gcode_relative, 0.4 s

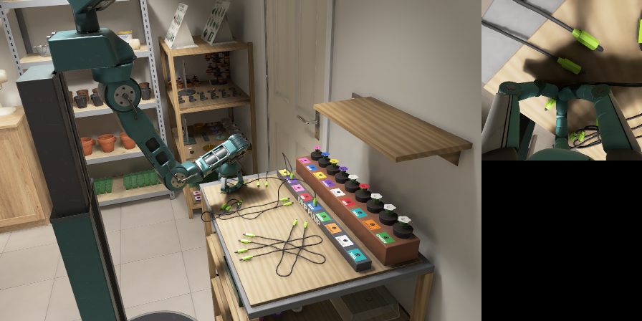R 428 169 15, 0 0 -100, 36 -93 0, 3, tips 0 -15 135, 3 2 135, -10 6 134. Base. Camera 126 -1185 808, 23 87 -43, 96 -28 -5

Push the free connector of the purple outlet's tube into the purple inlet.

G91 G1 X29.6 Y-12.0 Z47.6 A3.4 B-4.6 C-3.5 S0.0
M100 (index) 1.0 1.0 0.3
M100 (middle) -0.1 0.0 0.7
